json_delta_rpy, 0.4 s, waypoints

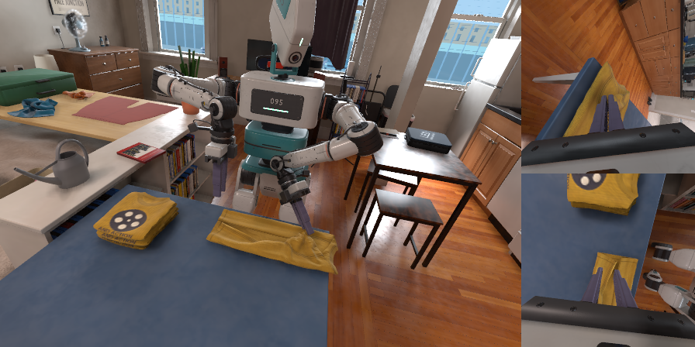R 497 -86 972, 9 0 -100, -100 -2 -9, 26. L 429 216 835, 50 57 -65, 42 49 76, 4. Base. Camera 1120 174 1442, -84 -18 -51, -26 96 9

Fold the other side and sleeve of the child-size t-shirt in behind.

{"right": {"position": {"x": 0.0, "y": 0.0, "z": -0.1}}, "left": {"position": {"x": -3.5, "y": -5.2, "z": -2.5}, "rotation": {"roll": 0.7, "pitch": -0.1, "yaw": 0.0}, "grip": 0.02}, "base": {"forward": 0.2, "left": 0.0, "turn_left": 0.0}}
